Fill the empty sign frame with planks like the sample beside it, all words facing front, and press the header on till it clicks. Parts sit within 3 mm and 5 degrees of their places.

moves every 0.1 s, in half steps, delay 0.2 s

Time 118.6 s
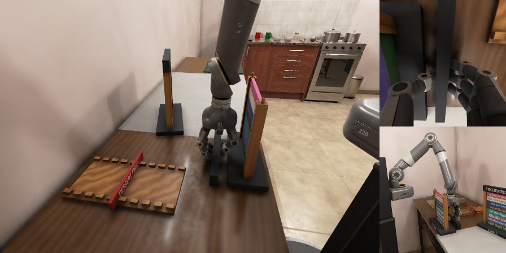C530 R523605390498600500401498517020t500477675i530520678m500520678r470520678e539449346

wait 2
R498476500
R498450500
R498424500
R498406500
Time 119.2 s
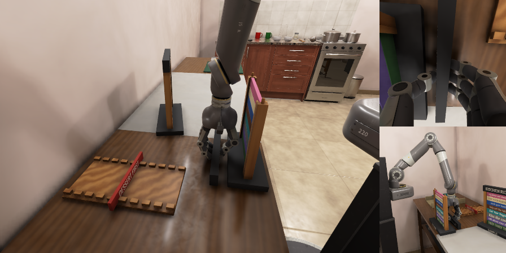C530 R523602390498600500401498517020t500477675i530520678m500520678r470520678e541445343

R496396502
R498394500
R498392500e557454455
R498392500
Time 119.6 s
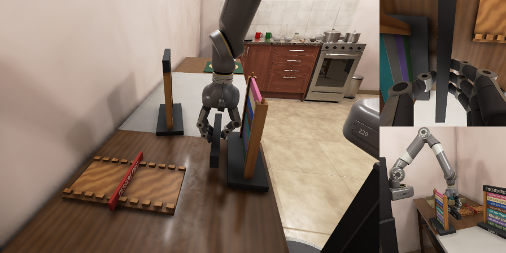C530 R522581390498600500401498517020t500477675i530520678m500520678r470520678e553433333

R496394500
R496392502
R498392502
R500394502
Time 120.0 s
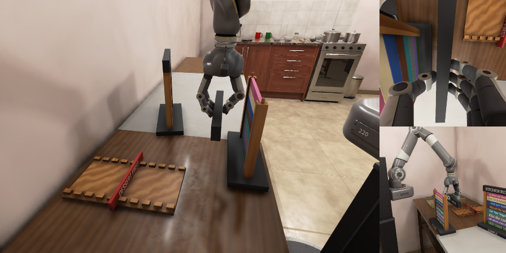C530 R522557390498600500401498517020t500477675i530520678m500520678r470520678e568424326

R508394502
R524402500
R550432499
R572462501
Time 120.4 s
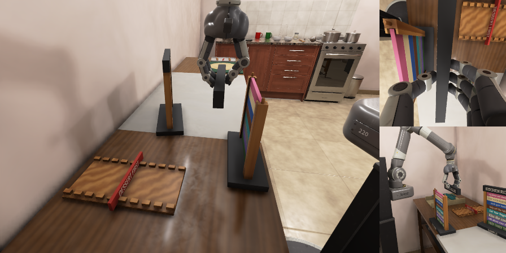C530 R523534390498600500401498517020t500477675i530520678m500520678r470520678e587417326

R586484501
R594498499
R580516497e596506529
R550532499
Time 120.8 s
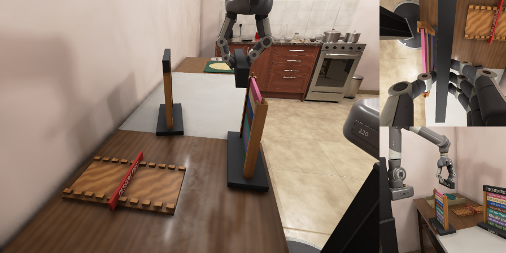C530 R540526390498600500401498517020t500477675i530520678m500520678r470520678e614415333

R518530498500498498500
R504514500
hold
hold
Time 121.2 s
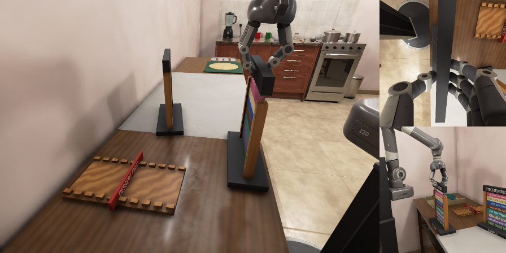C530 R549532389498600500401498516020t500477675i530520678m500520678r470520678e618416335

hold
hold
R500502500500500502500
R502504500500502504500
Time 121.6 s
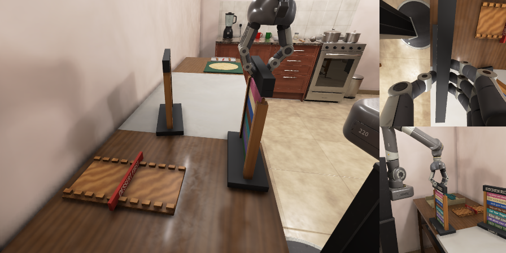C530 R549532390498600500401498516020t500477675i530520678m500520678r470520678e618416335

R502506500
R500506500500500502500
R500508498
R500510500
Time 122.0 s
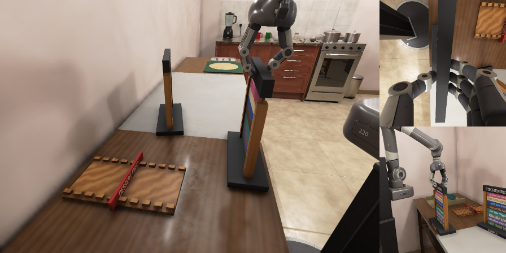C530 R550533390496600500402496517020t500477675i530520678m500520678r470520678e619416335

R500510500i500483493
R500508500
R500508500
R500510500
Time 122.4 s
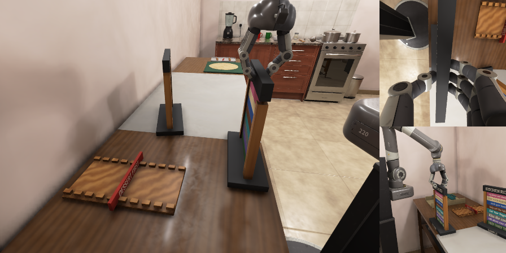C530 R549535389496600500401496517020t500477675i530520678m500520678r470520678e617415335

R500510500
R500508500
R502510500
R502514500
